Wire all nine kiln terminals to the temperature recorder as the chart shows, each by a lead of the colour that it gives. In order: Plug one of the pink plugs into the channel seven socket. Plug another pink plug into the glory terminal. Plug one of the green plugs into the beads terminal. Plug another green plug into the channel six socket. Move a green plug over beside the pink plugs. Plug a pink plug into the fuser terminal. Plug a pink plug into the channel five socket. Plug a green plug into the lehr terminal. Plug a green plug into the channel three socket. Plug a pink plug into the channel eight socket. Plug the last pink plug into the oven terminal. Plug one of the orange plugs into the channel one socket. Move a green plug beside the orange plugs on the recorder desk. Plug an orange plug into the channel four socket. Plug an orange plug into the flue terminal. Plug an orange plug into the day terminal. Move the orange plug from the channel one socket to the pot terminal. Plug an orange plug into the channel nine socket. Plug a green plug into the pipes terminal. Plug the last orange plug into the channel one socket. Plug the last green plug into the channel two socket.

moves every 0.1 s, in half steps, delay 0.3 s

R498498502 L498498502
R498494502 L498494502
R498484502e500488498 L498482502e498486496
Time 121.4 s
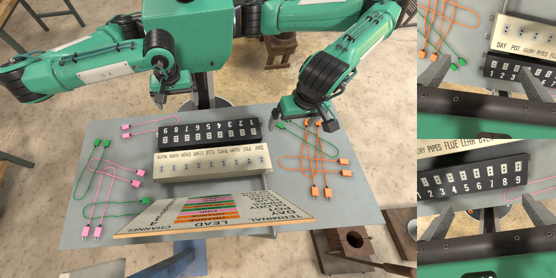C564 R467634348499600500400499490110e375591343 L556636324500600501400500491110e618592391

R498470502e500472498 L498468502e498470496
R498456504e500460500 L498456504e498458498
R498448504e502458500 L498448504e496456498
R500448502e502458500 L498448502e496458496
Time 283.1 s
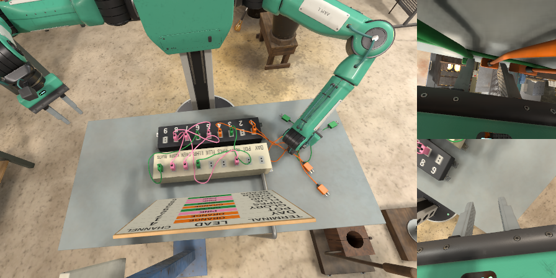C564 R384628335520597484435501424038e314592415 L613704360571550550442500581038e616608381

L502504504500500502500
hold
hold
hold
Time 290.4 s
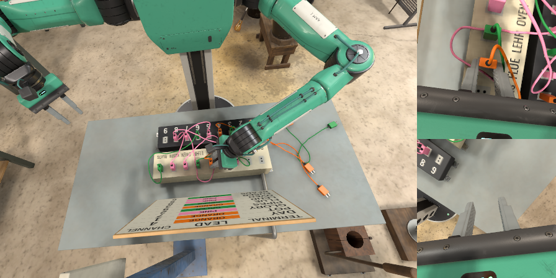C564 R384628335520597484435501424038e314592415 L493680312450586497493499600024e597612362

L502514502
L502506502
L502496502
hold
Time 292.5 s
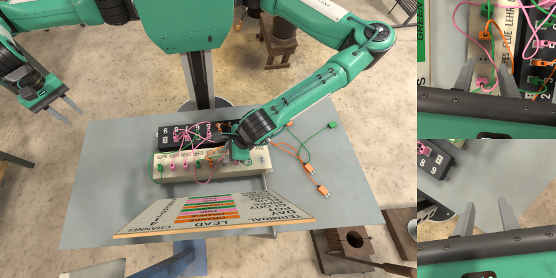C564 R384628335520597484435501424038e314592415 L508664314466594501505500600038e603597365

L607492520488528459500e522462526
L605496520488530459500
L605498518484530458500
L603504515482528458500
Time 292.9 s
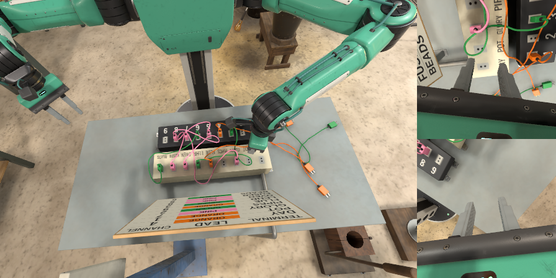C564 R384628335520597484435501424038e314592415 L532658318497600501526500597038e609587371

L601508515480528460500e530492541
L599514513477530462500e536498549
L595522511475530464500e537510554
L592538508473528465500
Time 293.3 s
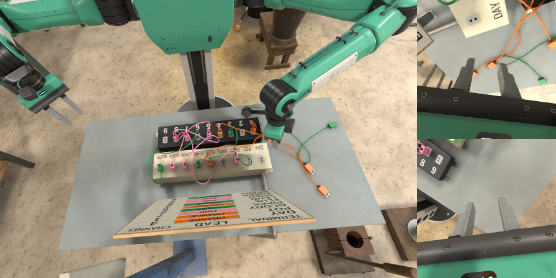C564 R384628335520597484435501424038e314592415 L554657322526596486547500588038e616583379

L582552503471528469500
L569570494470528471500e523554538
Re500500498 L554584483470526473500e514570525
L540590476472524477500e505580514
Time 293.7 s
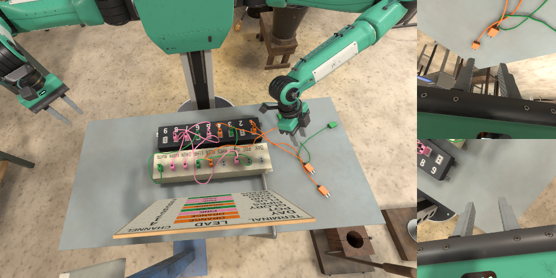C564 R384628335520597484435501424038e314592415 L575663324544581461566500576038e624585392

L531588473478520482500e496568500
L522574474485512491500
L514556479492506497500
L507532491
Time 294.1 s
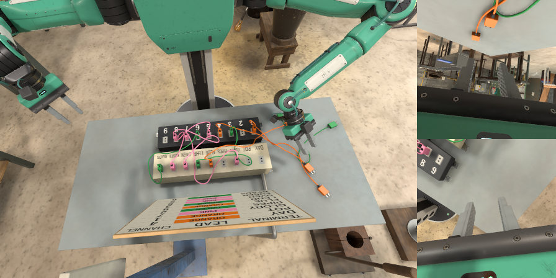C564 R384628335520597484435501424038e314592415 L588680320548560436579500561038e628599398

hold
L500500502500500500500
hold
hold
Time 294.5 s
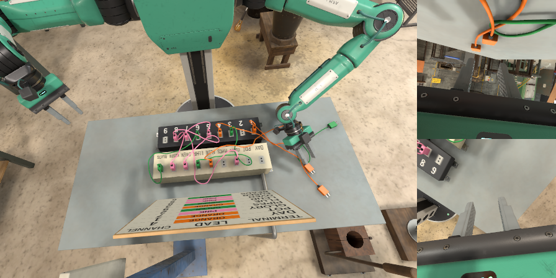C564 R384628335520597484435501424038e314592415 L592693316547553430583500556038e626606396

hold
L498498500
hold
hold
hold
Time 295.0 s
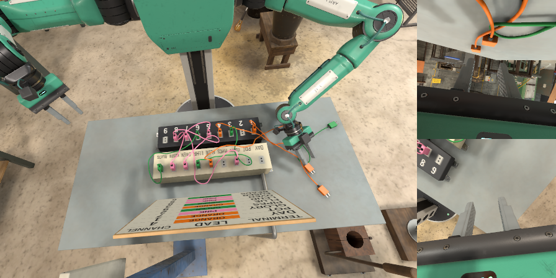C564 R384628335520597484435501424038e314592415 L591693316547553430583500556038e626607396

L507512495496500498500
L513524487494498495500
L513532485494498495500
L511534487
L509528491
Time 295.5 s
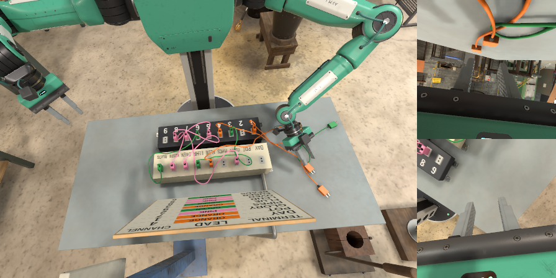C564 R384628335520597484435501424038e314592415 L592694315548552429583500556038e625607395

L507520493
L502510496
L502506498
hold
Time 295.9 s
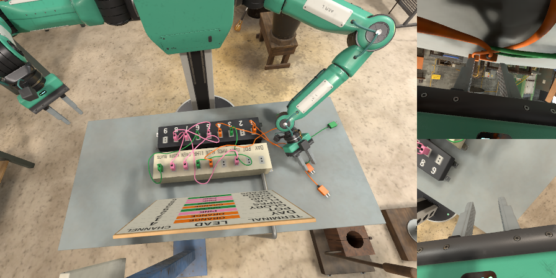C564 R384628335520597484435501424038e314592415 L594702312549549428582500557038e623612392

hold
L502498502500500500462
hold
L500500502
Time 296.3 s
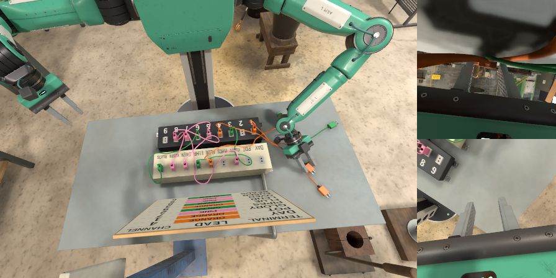C564 R384628335520597484435501424038e314592415 L595703311549549428582500557038e622613391

hold
hold
hold
L500472502502500502500e504480500
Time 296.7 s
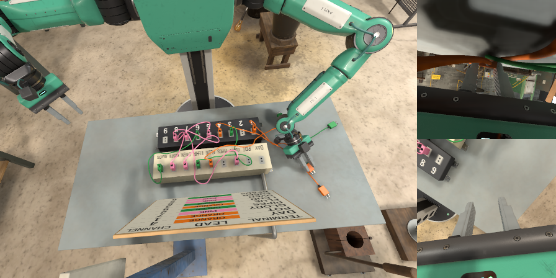C564 R384628335520597484435501424038e314592415 L595703311549549428582500557024e622613391

L496444504506496505500
L491434507515486511500
L483436509526476520500
L473446510532472527500
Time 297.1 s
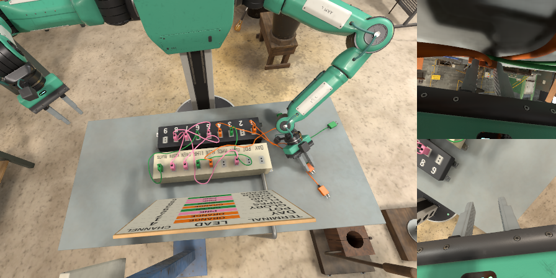C564 R384628335520597484435501424038e314592415 L595701311549550429582500557024e622611391

L465456511531470531500
L461464511529470533500
L457472510527470535500
L453476510525470534500
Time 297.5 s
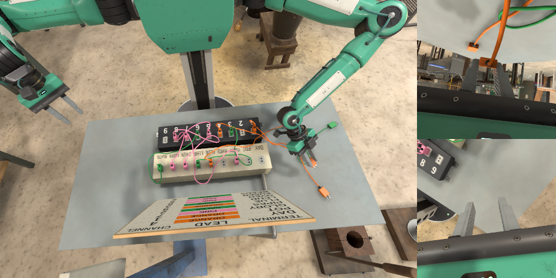C564 R384628335520597484435501424038e314592415 L591688312550568446573500569024e624602392

L451478510525472536500e486486477
L451478510523472538500e489490483
L449478507518470540500e493498489
L447480507516470540500e495500491
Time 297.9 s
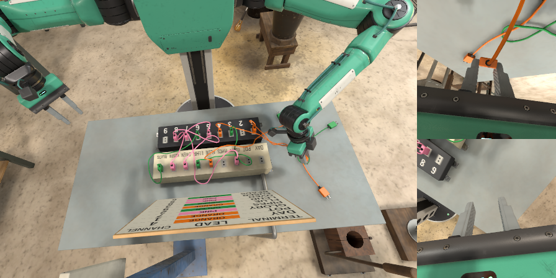C564 R384628335520597484435501424038e314592415 L581682314539588473555501584024e622598388

L447480507514472541500
L447476505512472543500
L445474503510470543500
L442474503506470543500
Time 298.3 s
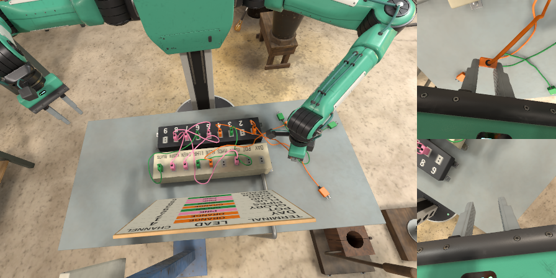C564 R384628335520597484435501424038e314592415 L570677316515599494534501594024e621596386

L438476502504472543500
L434482500502472542500
L434494500500474540500e503518508
L454520500500482526500
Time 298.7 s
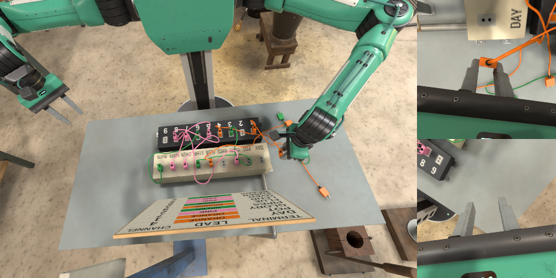C564 R384628335520597484435501424038e314592415 L557672316483599501512501599024e622599388

L480542500499492512500
L494532501
hold
hold
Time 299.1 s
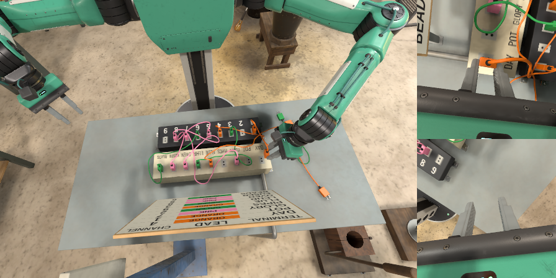C564 R384628335520597484435501424038e314592415 L544672315457590497493500600024e623603389

hold
hold
L502508502502500502500
L502514502502500504500
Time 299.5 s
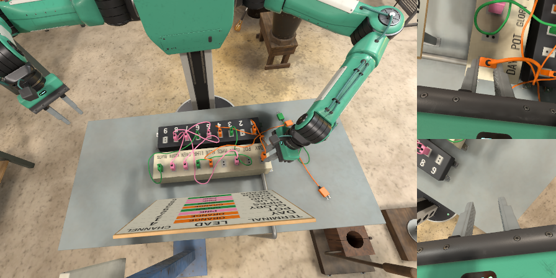C564 R384628335520597484435501424038e314592415 L543676315456590496492501600024e622605389

L500512502
L500506502
L500508504
L500512504
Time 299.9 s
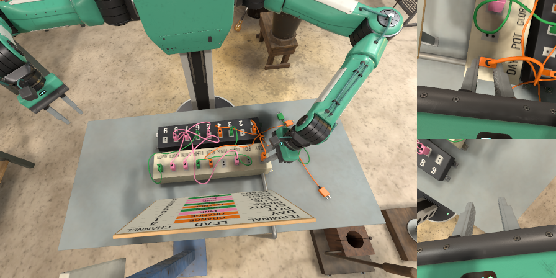C564 R384628335520597484435501424038e314592415 L543678315454589497492499600024e622606389

L502516502
L500522502
L500526502
L500526502
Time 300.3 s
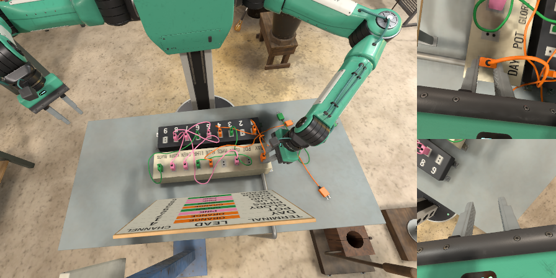C564 R384628335520597484435501424038e314592415 L543680315454589497492500600024e622607389

L500522502
hold
L500508502
L500500502
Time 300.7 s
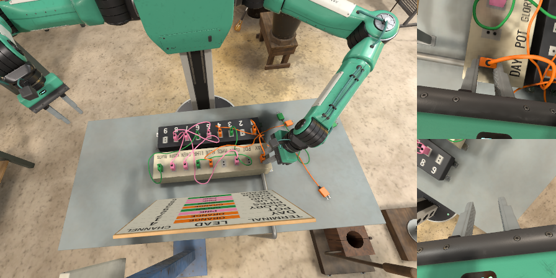C564 R384628336520597484435501424038e314592415 L543683315454589496492500600024e622609389

L500498502
hold
hold
hold
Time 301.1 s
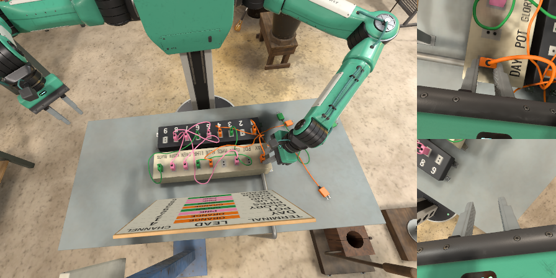C564 R384628335520597484435501424038e314592415 L543683315454589497492499600024e622609389

L500498502500500502514
hold
L502498502500500500500
hold
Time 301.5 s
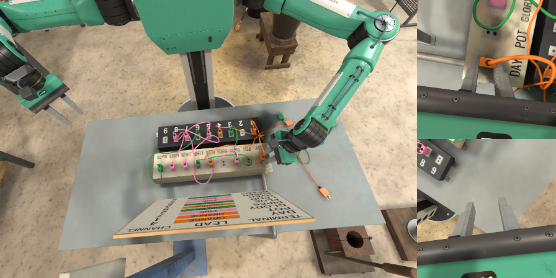C564 R384628335520597484435501424038e314592415 L543683315454589497492499600024e622609389

L504492502500500500494
L520464504500500502500
L537434509e521472530
L545430530498500502500e530466547
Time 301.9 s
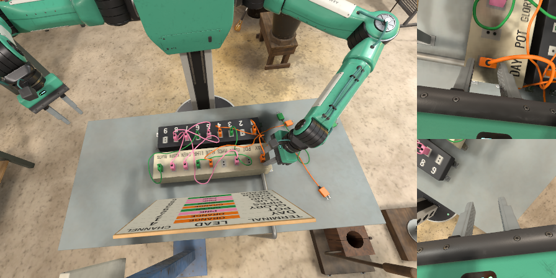C564 R384628335520597484435501424038e314592415 L543682315454589497492499600038e622609389

L541442554e533470559
L529466581500500504500
L515486600
L498504608
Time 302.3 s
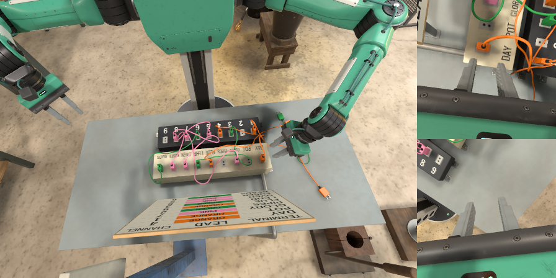C564 R384628335520597484435501424038e314592415 L551670320453588496492500600032e626603396

L484518605500502502500
L474530586500502504500
L470538564
L469542537
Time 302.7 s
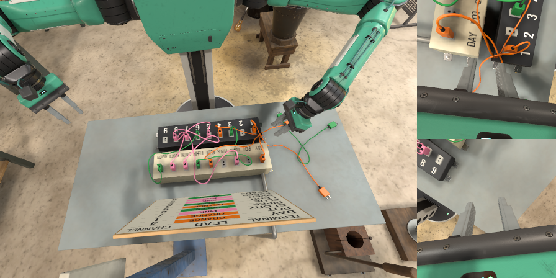C564 R384628335520597484435501424038e314592415 L553668341451587496492500600032e634601414

L469538515e492510473
L482522504
L496506502
L500500504
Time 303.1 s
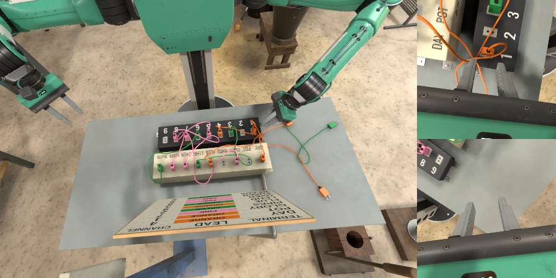C564 R384628335520597484435501424038e314592415 L546677353450587496492500600032e635602421

hold
L498500502
L490514501
L484528503
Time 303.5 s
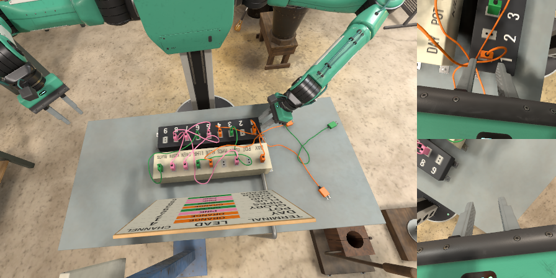C564 R384628335520597484435501424038e314592415 L545678353450587496492500600032e634603418

L482532502
L484532501
L488530501500500502500
L492526501
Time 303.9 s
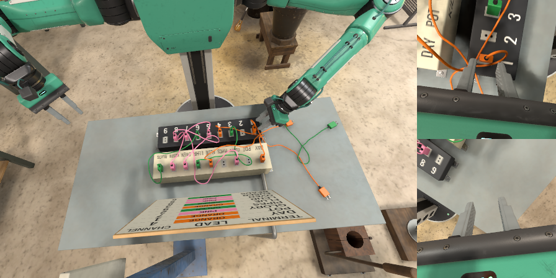C564 R384628335520597484435501424038e314592415 L542683353450587496493500600032e634604416

L496520502500500500500
L500514502
L500508502
L500504502
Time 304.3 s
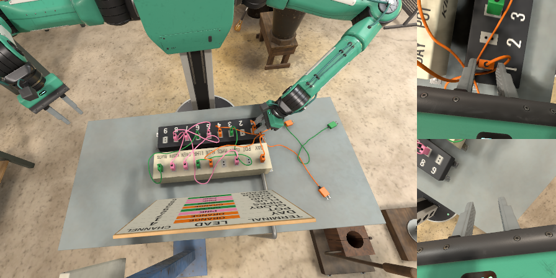C564 R384628335520597484435501424038e314592415 L539689353449586496493500600032e632608413

L500502502
hold
hold
L500498502500500500468
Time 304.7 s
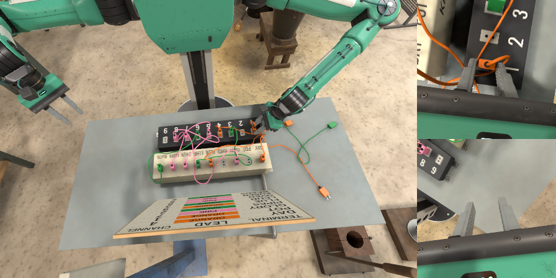C564 R384628335520597484435501424038e314592415 L540691353450586496493500600032e632609412

hold
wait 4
L500500502
hold
hold
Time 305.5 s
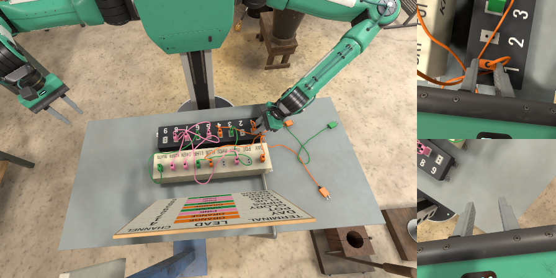C564 R384628335520597484435501424038e314592415 L540691353450586496493500600025e632609412

hold
L500496502
L500492502
L500488502
L500484502
L500482504
L500482502
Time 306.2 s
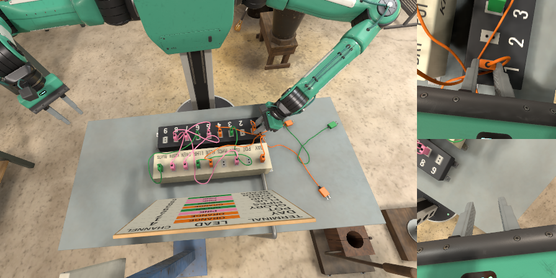C564 R384628335520597484435501424038e314592415 L540691353450586497493500600024e632609412

L500486502
L500490502
L502496502
hold
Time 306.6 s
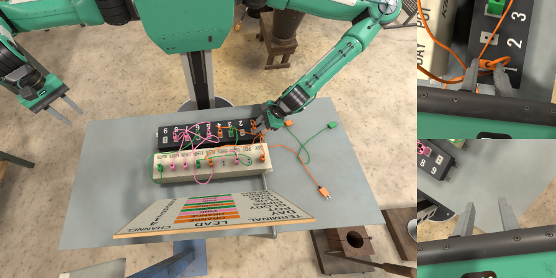C564 R384627335520597484435501424038e314592415 L539689353450586496493500600024e632608412

hold
hold
L496472498
L491444487
L481430462502502500500e491478463
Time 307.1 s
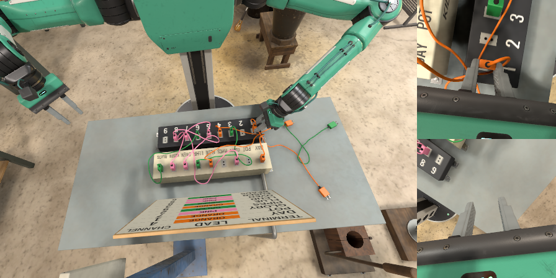C564 R384628335520597484435501424038e314592415 L539687353450586496493500600024e632608413

L472430435e480484436
L472438413e472494427
L479452404e468498427
L493468403e466496431
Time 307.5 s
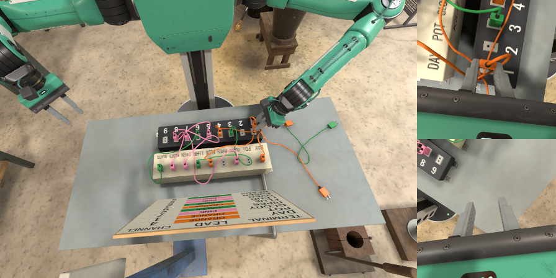C564 R384628336520597484435501424038e314592415 L537677349449586497493499600024e632605410

L504484410e469502443
L507502426e472508453
L507520446e477514466
L505534472e484516478
